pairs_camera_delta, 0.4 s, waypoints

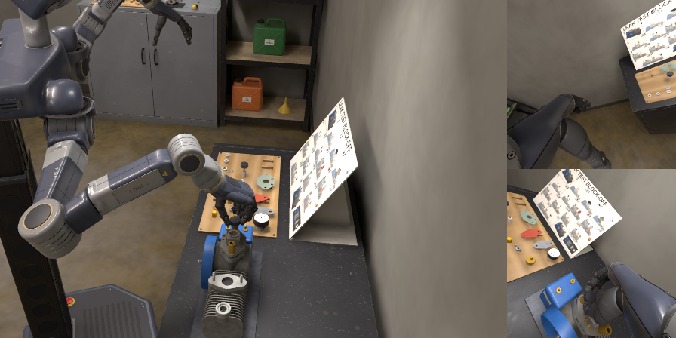R -45 118 1116, -4 84 54, 93 -16 33, 17, tips 13 30 124, 23 61 125, 6 64 125, -10 43 56, -22 42 51. L -280 -437 1617, -5 84 55, -95 14 -29, 96, tips 15 12 123, 21 -106 124, 4 -106 125, -13 -107 122, -28 -104 102. Base. Camera 887, 4 -84 -55

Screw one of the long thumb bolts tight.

R: position x=+0 y=+0 z=-1 rotation rx=-1.0 ry=+25.4 rz=+16.0 grip=-16 thumb thumb_x=+7 thumb_y=+29 thumb_z=-11 index index_x=-3 index_y=-14 index_z=-5 middle middle_x=-1 middle_y=-18 middle_z=-8 ring ring_x=+0 ring_y=+1 ring_z=+0 little little_x=+0 little_y=+0 little_z=+0 | L: position x=+0 y=+0 z=+0 rotation rx=+0.0 ry=+0.0 rz=-0.1 | base forward=+0 left=+0 turn_left=+0.0
